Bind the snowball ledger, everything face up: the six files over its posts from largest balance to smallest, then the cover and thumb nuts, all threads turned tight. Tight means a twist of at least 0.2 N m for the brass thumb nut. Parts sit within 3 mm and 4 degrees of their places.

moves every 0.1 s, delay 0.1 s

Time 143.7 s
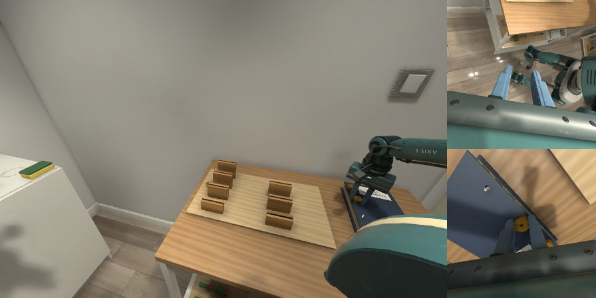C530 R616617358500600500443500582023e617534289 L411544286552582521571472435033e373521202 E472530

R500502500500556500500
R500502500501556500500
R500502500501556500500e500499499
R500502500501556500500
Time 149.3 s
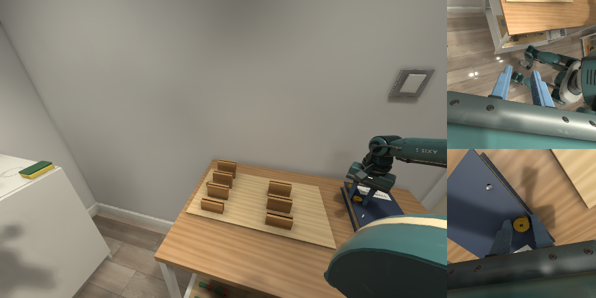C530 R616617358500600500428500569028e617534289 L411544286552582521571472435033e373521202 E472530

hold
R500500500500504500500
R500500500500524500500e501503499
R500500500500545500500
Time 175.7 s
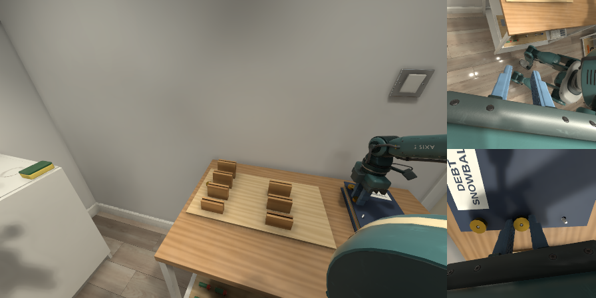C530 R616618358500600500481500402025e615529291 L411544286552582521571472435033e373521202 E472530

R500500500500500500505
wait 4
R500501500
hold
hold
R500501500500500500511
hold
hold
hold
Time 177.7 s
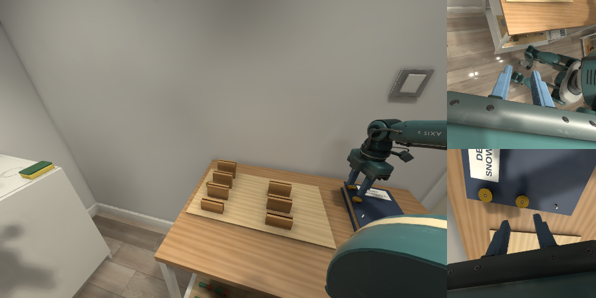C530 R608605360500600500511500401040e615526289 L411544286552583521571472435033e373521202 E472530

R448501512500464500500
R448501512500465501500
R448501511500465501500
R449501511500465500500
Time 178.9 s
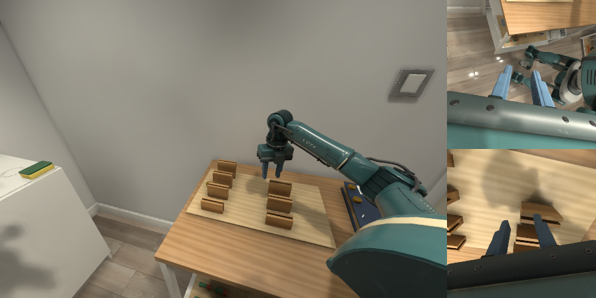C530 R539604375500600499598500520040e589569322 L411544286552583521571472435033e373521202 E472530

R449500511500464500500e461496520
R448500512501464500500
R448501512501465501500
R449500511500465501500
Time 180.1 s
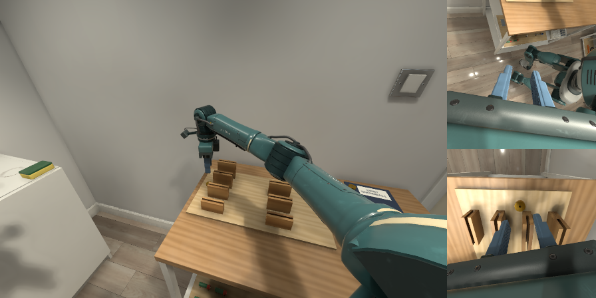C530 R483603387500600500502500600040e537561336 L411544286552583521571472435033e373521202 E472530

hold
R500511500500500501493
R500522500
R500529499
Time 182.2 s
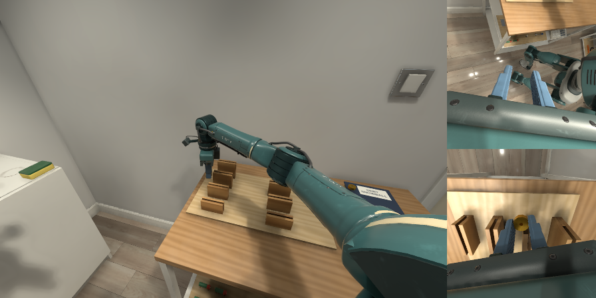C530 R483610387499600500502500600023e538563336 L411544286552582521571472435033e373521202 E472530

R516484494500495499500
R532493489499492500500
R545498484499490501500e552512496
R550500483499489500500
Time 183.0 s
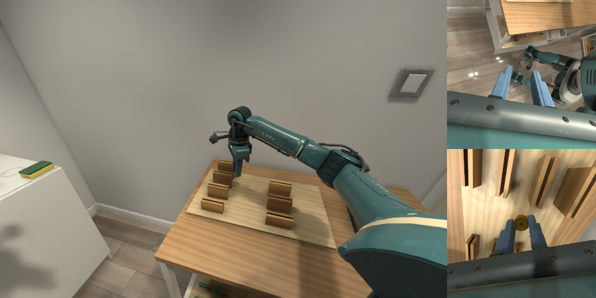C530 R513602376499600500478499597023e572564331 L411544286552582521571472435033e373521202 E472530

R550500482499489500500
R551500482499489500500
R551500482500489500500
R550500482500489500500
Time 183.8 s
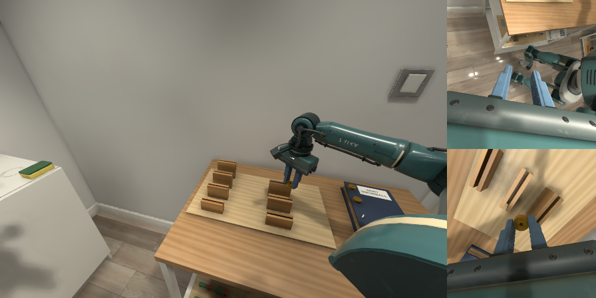C530 R558602361499600500445500584023e610551305 L411544286552582521571472435033e373521202 E472530

R550500483500489500500
R550500483499489500500
R550499482499489500500
R551499482500489500500e507479467
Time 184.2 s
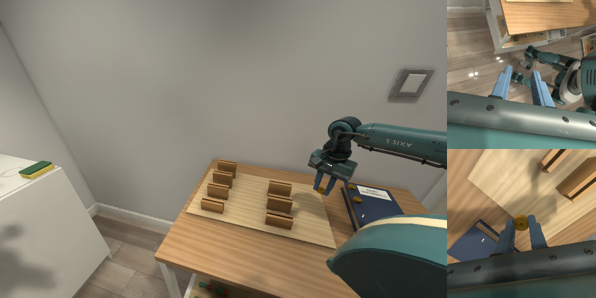C530 R581602353500600500432500573023e618537288 L411544286552582521571472435033e373521202 E472530

R551500482500489500500e506484467
R549504483500489500500
R544508485500489499500
R528513490500491499500
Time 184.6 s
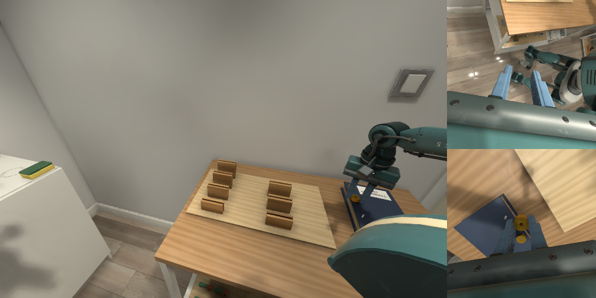C530 R603603345499600500420499561023e620529274 L411544286552582521571472435033e373521202 E472530

R511516496500494500500
R502512499
hold
hold
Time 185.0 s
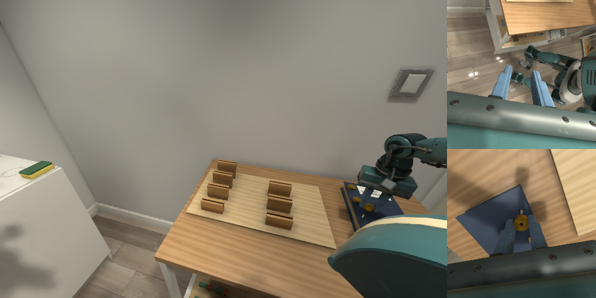C530 R611609343499600500415499553023e621529272 L411544286552583521571472435033e373521202 E472530

hold
R499505500
R499510500500501500500
R499512500500502500500
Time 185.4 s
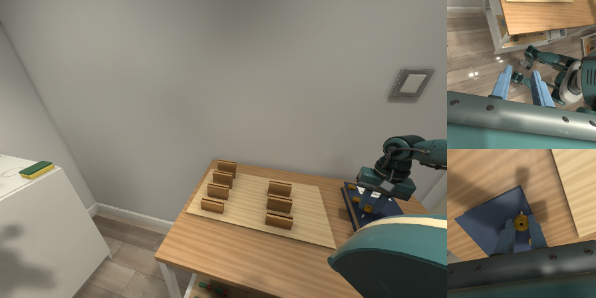C530 R610610342499600500415500553023e621529272 L411544286552582521571472435033e373521202 E472530

R500511500
R500508500
R500504500
R500504500
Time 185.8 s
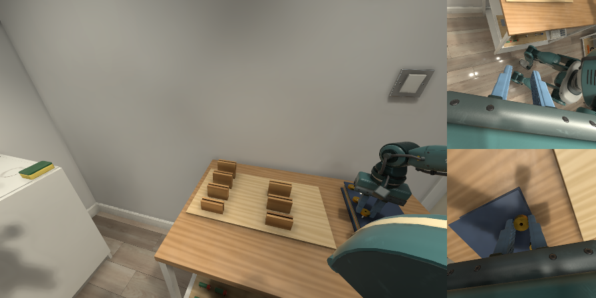C530 R610615342499600500416500554023e621530274 L411544286552583521571472435033e373521202 E472530

R500505500
R500506500
R500505500
R500504500
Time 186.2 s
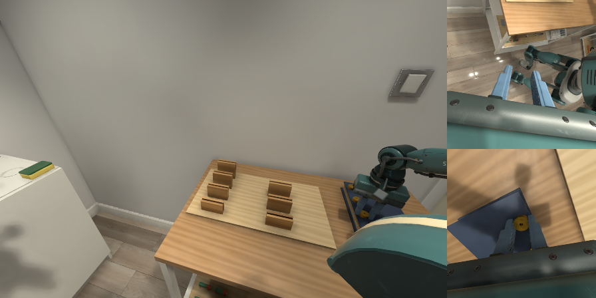C530 R610617342499600500416500554023e621530275 L411544286552583521571472435033e373521202 E472530

R500504500500504499500
R501504500500524499500
R501504500500545500500e500501501
R501504500500554500500
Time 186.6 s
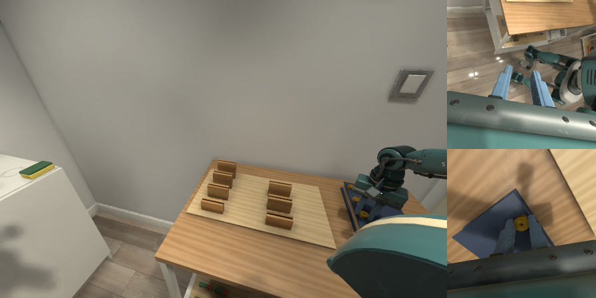C530 R610617343500600500432500574023e621530275 L411544286552582521571472435033e373521203 E472530

R501504500500556500500
R501504500500556500500
R501504500500557499500
R501504500500557499500e499498501
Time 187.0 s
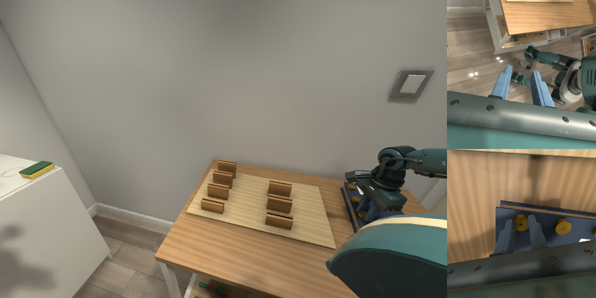C530 R611617342499600500510500599023e620529276 L411544286552582521571472435033e373521203 E472530

R501504501501556499500e500500500
R501504501501556499500
R501503501500557500500
R501503501500557500500
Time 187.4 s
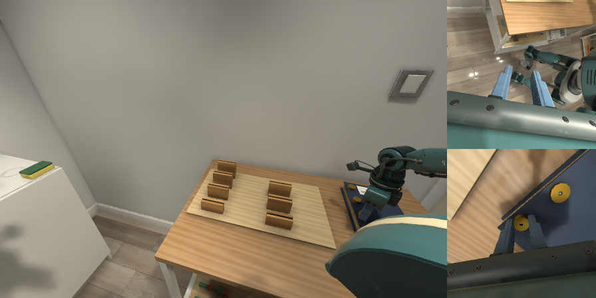C530 R610617342499600500582501557023e620527276 L411544286552582521571472435033e373521203 E472530

R501503501501556499500
R501503501501556499500e498497503
R501503501500557499500
R501503501500557499500
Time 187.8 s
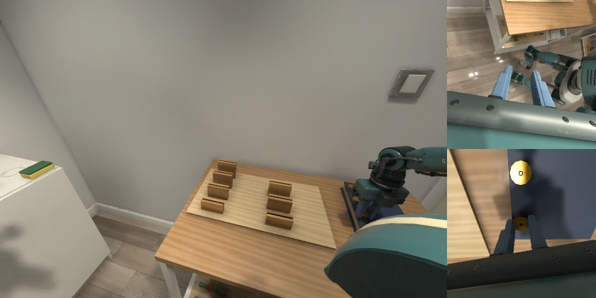C530 R610617342499600500597501475023e619525277 L411544286552582521571472435033e373521203 E472530

R501503501500556499500
R501503501500556499500e499498503
R501503501500557499500
R501503501500557499500
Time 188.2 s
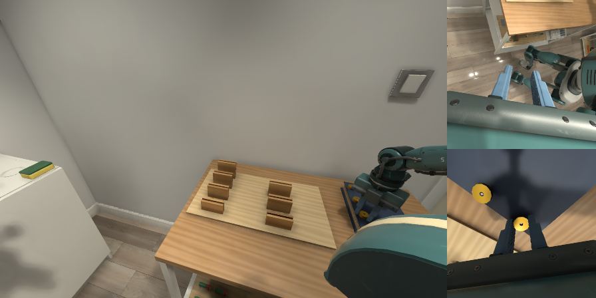C530 R610617342499600500545500411023e618523278 L411544286552582521571472435033e373521203 E472530

R502503501500556499500
R502503501500556499500
R502503501500553499500e497497504
R501503500500533499500
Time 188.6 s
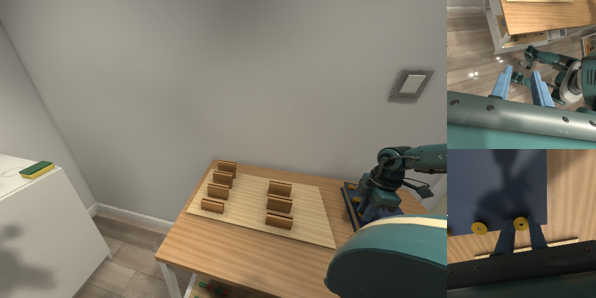C530 R610617342499600500463500407023e616520280 L411544286552582521571472435033e373521203 E472530

R501503500500512499500
hold
hold
R501503500500500500511
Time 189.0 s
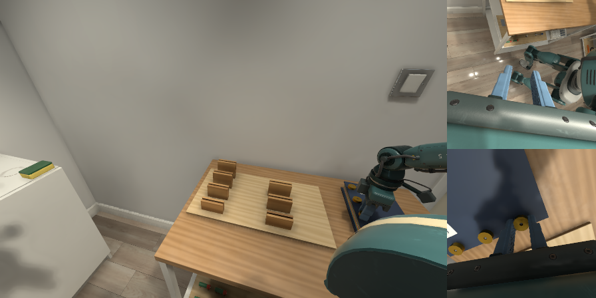C530 R610617342499600500445500416023e616520280 L411544286552582521571472435033e373521203 E472530

hold
hold
hold
R500499500500496499500
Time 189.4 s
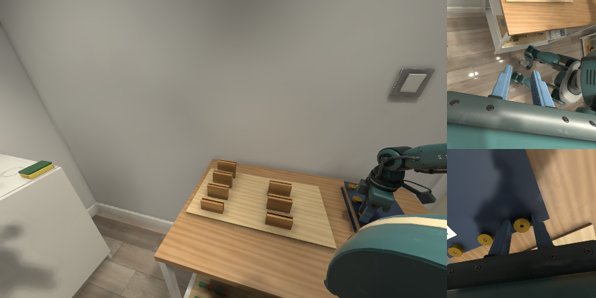C530 R610618342499600500445500416034e616520280 L411544286552582521571472435033e373521202 E472530

R501499500500475500500
R501499500500453500500
R501499500500444500500
R500500500499442500500
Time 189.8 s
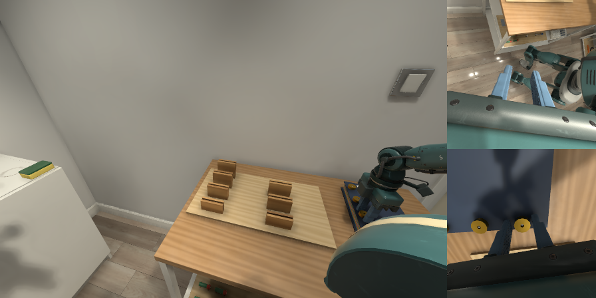C530 R610617342500600500491500400034e616521280 L411544286552582521571472435033e373521203 E472530

R500500500499442500500e504507496
R500500500500442500500
R500500500500442500500
R500500500500441500500
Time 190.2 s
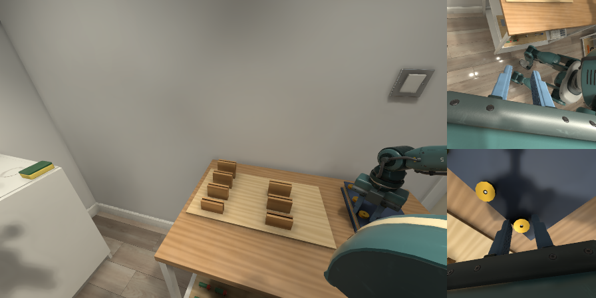C530 R610617342500600500572500430034e618523278 L411544286552583521571472435033e373521202 E472530

R500500500500442500500e503507496
R500500500499442500500
R500500500499442500500
R500500500500442500500
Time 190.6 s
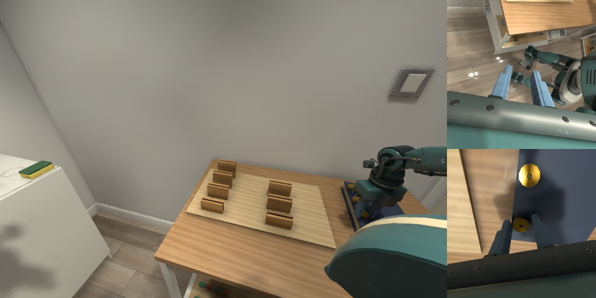C530 R610617342500600500599500513034e619526277 L411544286552582521571472435033e373521202 E472530

R500500500500441501500
R500500500500442500500e503506496
R500500500500442500500
R500500500499442500500
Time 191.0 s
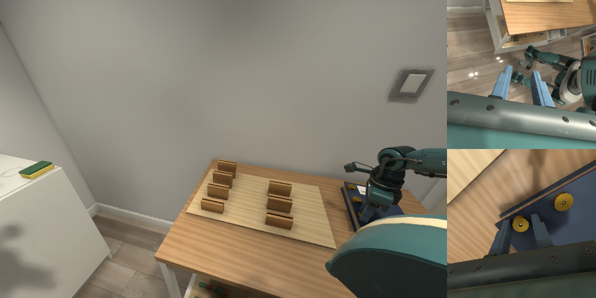C530 R610617342500600500552500585034e620528276 L411544286552583521571472435033e373521202 E472530

R500500500499442500500
R499500500500441500500
R500500500500442500500e502505497
R500500500499444500500
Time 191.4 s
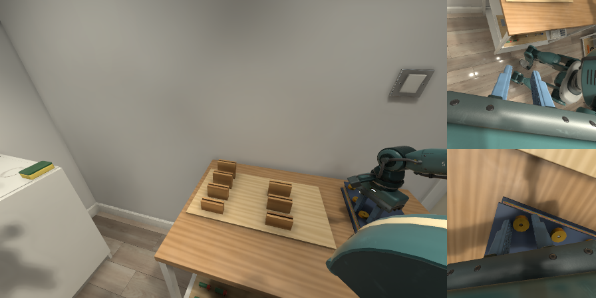C530 R610617342500600500466500594034e620529275 L411544286552582521571472435033e373521202 E472530

R500500500499454500500
R500500500500466500466
R500500500500482500500
hold
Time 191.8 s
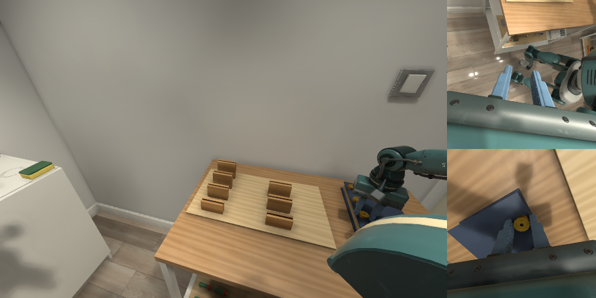C530 R610617342500600500417500556024e621530275 L411544286552582521571472435033e373521202 E472530

hold
R500500500500504500500
R500500500500523500500
R500500500500545500500e500500500
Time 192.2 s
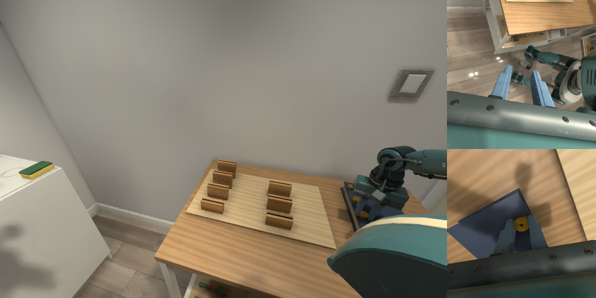C530 R610617342500600500420500561023e621530275 L411544286552582521571472435033e373521202 E472530

R500500500500554500500
R500500500500555500500
R500500500501556500500
R500500500501556500500
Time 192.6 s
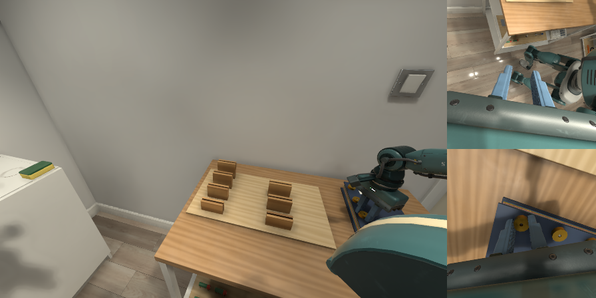C530 R610617342500600499490501599023e620529275 L411544286552582521571472435033e373521202 E472530

R500500500501556500500e499498501
R500500501501556499500
R500500501501555499500
R500500501501555499500
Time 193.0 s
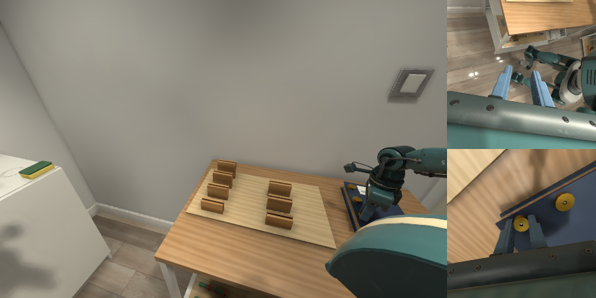C530 R610617342500600499569501573023e620528276 L411544286552582521571472435033e373521203 E472530

R500500501501556499500e499498501
R500500501501556499500
R501500501501556499500
R501500501501556499500
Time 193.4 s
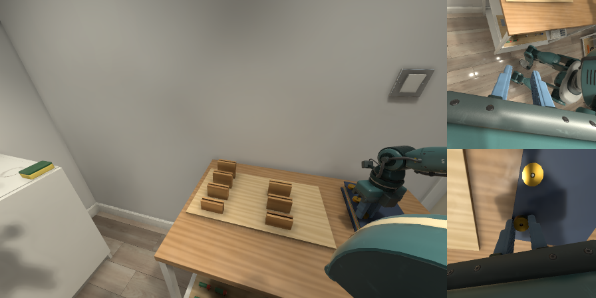C530 R610617342499600499600501496023e619526277 L411544286552583521571472435033e373521203 E472530

R501500501501556499500e499497501
R501500501500556499500
R501500501500556499500
R501500501500555499500
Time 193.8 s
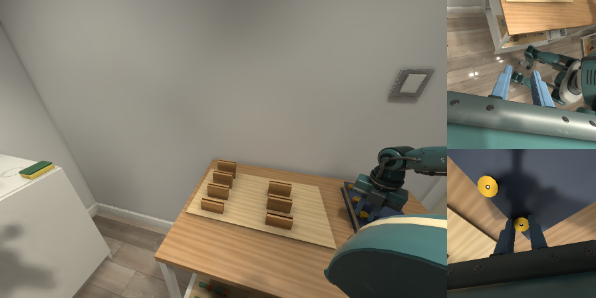C530 R610617342499600500562500422023e618524278 L411544286552583521571472435033e373521203 E472530

R501500501500555499500
R502500501500556499500e497495503
R502500501500556499500
R502500501500552499500
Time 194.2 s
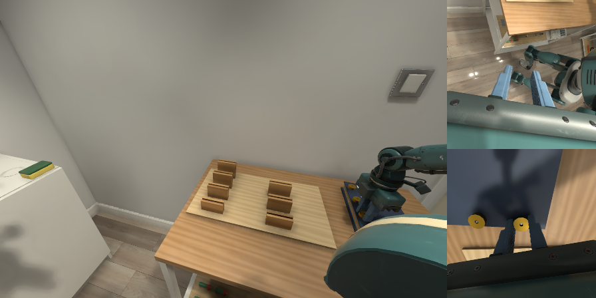C530 R610617342499600500482500402023e617521279 L411544286552582521571472435033e373521203 E472530

R502500501500532499500
R502500500500511499500
hold
hold
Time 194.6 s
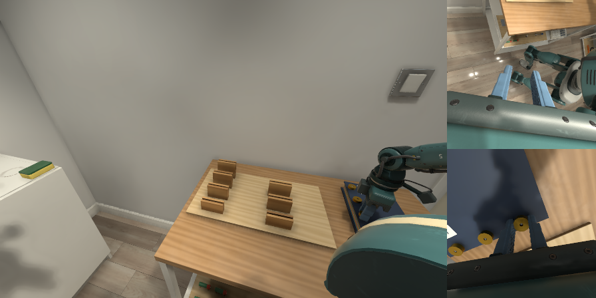C530 R610617342499600500445499416023e616519280 L411544286552582521571472435033e373521203 E472530

R501500500500500499511
hold
R501500500
hold
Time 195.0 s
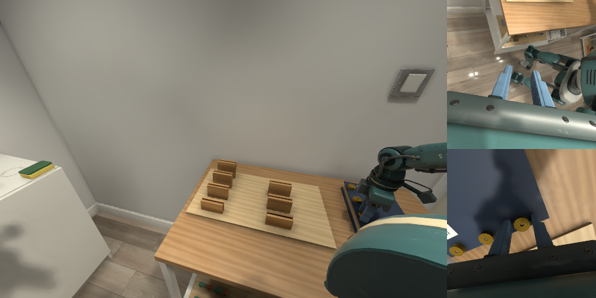C530 R610617342500600500445500417034e616519280 L411544286552583521571472435033e373521202 E472530

R500500500500495500500
R500500500499475500500
R500500500499453500500e505508496
R500500500500443500500
